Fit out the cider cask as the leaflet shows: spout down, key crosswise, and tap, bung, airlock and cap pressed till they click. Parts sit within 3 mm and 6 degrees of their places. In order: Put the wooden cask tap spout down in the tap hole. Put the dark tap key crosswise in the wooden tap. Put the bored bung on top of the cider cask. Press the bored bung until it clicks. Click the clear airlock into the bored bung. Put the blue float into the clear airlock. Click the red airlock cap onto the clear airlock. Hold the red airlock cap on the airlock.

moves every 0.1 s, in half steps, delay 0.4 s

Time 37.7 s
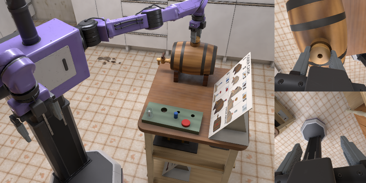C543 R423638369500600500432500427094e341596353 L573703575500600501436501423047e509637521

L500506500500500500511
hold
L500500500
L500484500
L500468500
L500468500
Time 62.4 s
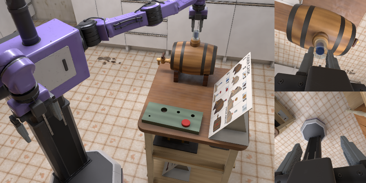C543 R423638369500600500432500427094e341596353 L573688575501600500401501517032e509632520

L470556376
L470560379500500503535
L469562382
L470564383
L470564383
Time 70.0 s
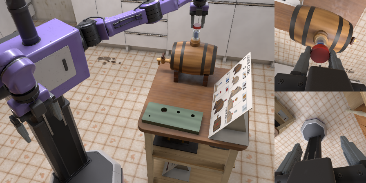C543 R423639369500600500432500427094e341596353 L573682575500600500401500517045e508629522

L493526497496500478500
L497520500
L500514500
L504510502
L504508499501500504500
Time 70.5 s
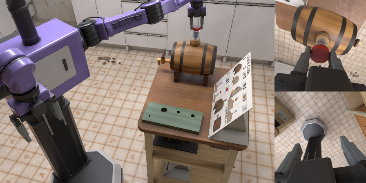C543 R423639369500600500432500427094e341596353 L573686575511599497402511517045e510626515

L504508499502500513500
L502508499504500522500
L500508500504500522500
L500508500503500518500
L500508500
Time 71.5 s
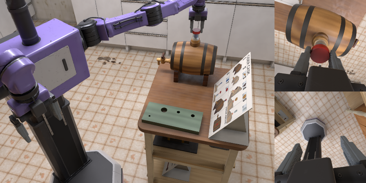C543 R423638369500600500432500427094e341596353 L573690575500600500401500517045e509632521

hold
L501510502
L500502500498500501514
L500500500
L500498500
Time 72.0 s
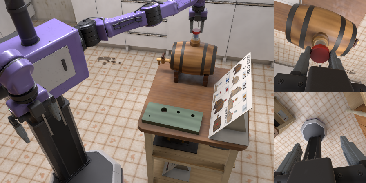C543 R422639369500600500432500427094e341596353 L573690575501600500401501517045e509632521

L500494500
L497490500
L496472498
L496454491
L486442463
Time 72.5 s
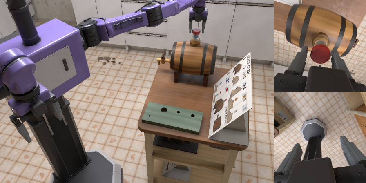C543 R423638369500600500432500427094e341596353 L573690575500600500401500517059e509632521

L470442431498500501535
L457452403
L449462389501500502500
L446476384
L447484388
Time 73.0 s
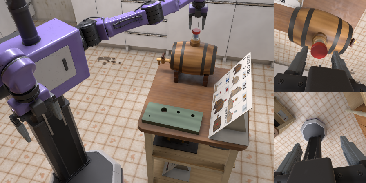C543 R423638369500600500432500427094e341596353 L571681570501600499401501517076e510626512

L455492407
L467494430
L481498460
L490500483
hold
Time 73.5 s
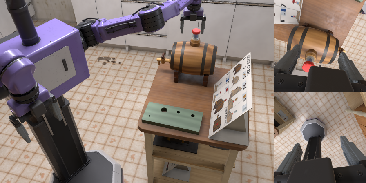C543 R423639369500600500432500427094e341596353 L560675546501600500401501517094e506618481

hold
hold
L507504517500500500468
L517508537
L529516565
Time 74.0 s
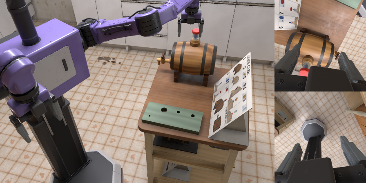C543 R423638369500600500432500427094e341596353 L557675541500600500401500517094e504617476

L538520584
L543524597
L545524601
L544522599502500499500
L542520593
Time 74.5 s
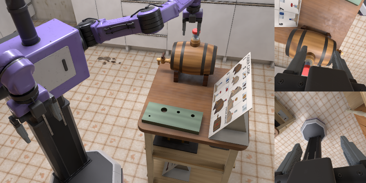C543 R423639369500600500432500427094e341596353 L562677550500600500401500517062e508619486

L533516577
L525512559
L515506534
hold
hold
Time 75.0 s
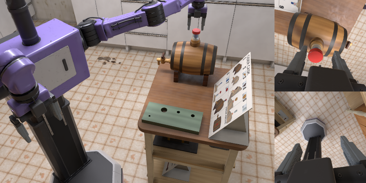C543 R423639369500600500432500427094e341596353 L571682571499600500401499517062e510627514

hold
hold
L501520502502500499497
L501538502
L500544500502500499497
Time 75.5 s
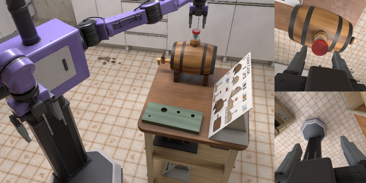C543 R423639369500600500432500427094e341596353 L573682575500600500401500517062e508629521

L502534499500500500497
L500520500500500500497
hold
hold
L499500498
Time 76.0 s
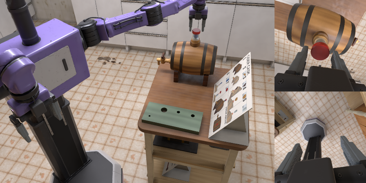C543 R423638369500600500432500427094e341596353 L573689575500600501401500517056e509632520

L500500497500500500497
hold
L500500500500500500497
hold
L498500501500500500497
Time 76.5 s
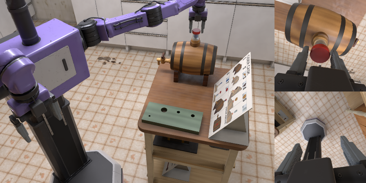C543 R423638369500600500432500427094e341596353 L573690575500600501401500517052e509632520

hold
L500500500500500500497
hold
L500500500500500500497
hold
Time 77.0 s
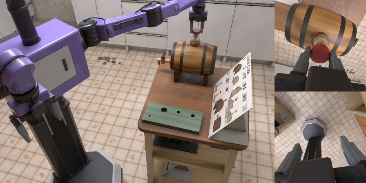C543 R423639369500600500432500427094e341596353 L573690575500600501401500517045e509633520

hold
L500498500500500500497
hold
L500496500
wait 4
L500498500500500500490
L500498500500500500515
hold
hold
L500500500
hold
hold
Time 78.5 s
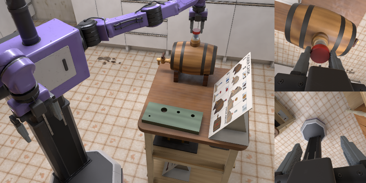C543 R423638369500600500432500427094e341596353 L573690575500600501401500517060e509633521

L499496498
L499476498
L496454491
L484440464
L468440432500500500534
L456450401
L448462387
L446474384
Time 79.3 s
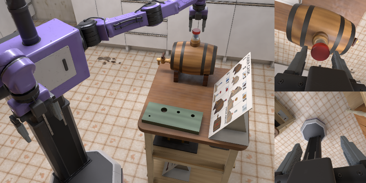C543 R423638369500600500432500427094e341596353 L573685574500600500401500517060e510629517

L448482390
L455490407
L466494428
L480498458
hold
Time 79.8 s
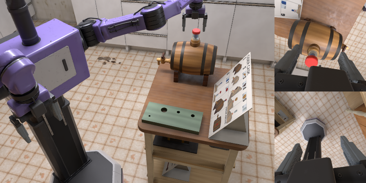C543 R423639369500600500432500427094e341596353 L563676553501600501401501517094e508620485

hold
hold
L500500500500500500500
hold
hold
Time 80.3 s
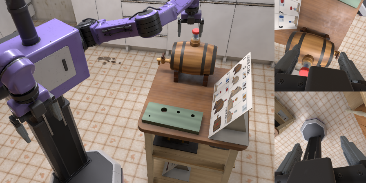C543 R423639369500600500432500427094e341596353 L557675541500600501401500517094e504618475

hold
hold
hold
hold
hold
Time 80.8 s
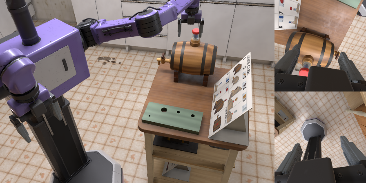C543 R423639369500600500432500427094e341596353 L557675541500600501401500517094e504618475

hold
hold
hold
hold
hold
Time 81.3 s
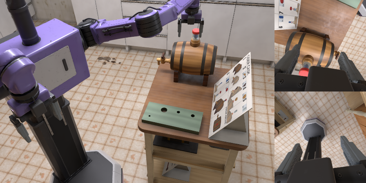C543 R423639369500600500432500427094e341596353 L557675541500600501401500517094e504618475

hold
hold
hold
hold
hold
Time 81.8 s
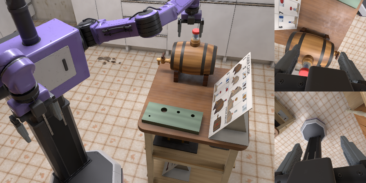C543 R423638369500600500432500427094e341596353 L557675541500600501401500517094e504618475

done
